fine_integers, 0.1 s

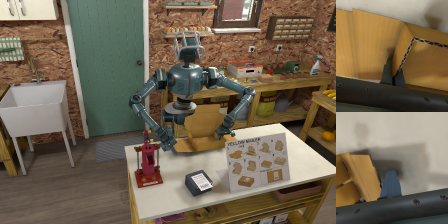R 494 -171 19, -9 50 -86, 18 -84 -51, 0. L 400 195 17, -17 -16 -97, 21 -97 13, 3. Base. Camera 1770 -471 1090, -85 16 -50, 17 98 3
49413,-17092,1887,-25982,-2719,525,0,40011,19529,1703,29666,2946,-2821,256,0,0,0

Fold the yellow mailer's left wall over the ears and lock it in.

49540,-17031,1789,-26002,-2736,569,0,40026,19498,389,29616,2925,-2869,0,-1,2,0
